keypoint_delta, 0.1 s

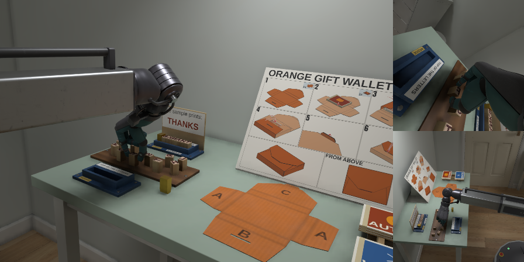R -146 304 760, 11 98 17, -84 0 55, 13, tips 15 25 122, 15 70 123, 6 36 87, -9 31 79, -18 32 70. Base. Camera 343, 2 29 96, 100 -6 0

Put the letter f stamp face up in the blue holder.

R500500500494500504506500496t500506500i501494500m500500499r500500500l501500500 B500500500
